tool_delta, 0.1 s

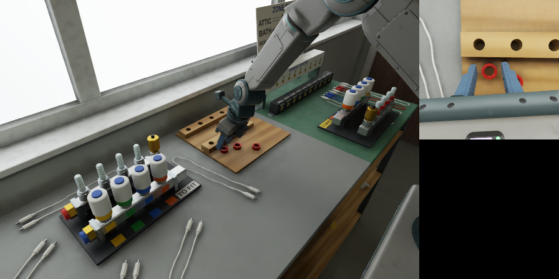R 46 528 724, -27 93 23, 64 0 76, 39. Base. Camera 571, 0 58 82, 100 0 0

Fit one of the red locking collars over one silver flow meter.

R495500514 B500500500
